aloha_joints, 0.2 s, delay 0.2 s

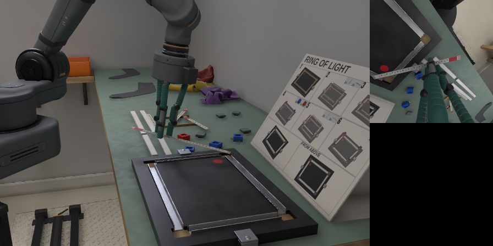R joints -14 84 25 100 -22 76 45, 315 -262 82, -7 15 -99, -69 71 16, 20. Torso joints 716. Base. Camera -425 -749 381, 83 47 -30, 50 -87 0
[-0.246, 1.472, 0.445, 1.737, -0.391, 1.326, 0.782, 0.16, 0.716, 0.000, 0.000, 0.000]

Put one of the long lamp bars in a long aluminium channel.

[-0.090, 1.519, 0.498, 1.659, -0.476, 1.407, 1.113, 0.12, 0.716, 0.000, 0.000, 0.000]
